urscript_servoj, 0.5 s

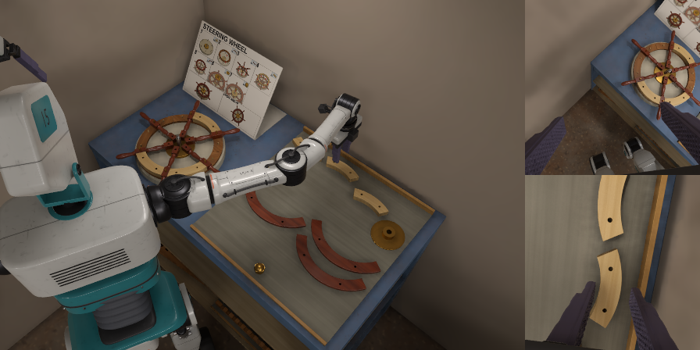R joints 83 99 -85 42 -89 83 -81, 185 -837 91, 5 -10 -99, 41 -91 11, 46. L joints 142 19 -85 66 -55 106 -131, 417 51 529, 27 -25 -93, -23 -95 19, 128. Torso joints 361. Base. Camera -639 -185 1311, 55 -24 -80, -39 -92 0
servoj([1.4525, 1.7239, -1.4884, 0.7388, -1.5462, 1.4530, -1.4066]) # right
rq_move(163) # right
servoj([2.4786, 0.3273, -1.4765, 1.1556, -0.9567, 1.8420, -2.2847]) # left
rq_move(0) # left
set_torso([0.361])
set_base([0.000, 0.000, 0.0000])

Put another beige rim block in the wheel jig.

servoj([1.4403, 1.7117, -1.5418, 0.6696, -1.4926, 1.4025, -1.4672]) # right
set_base([0.000, 0.000, 0.0003])
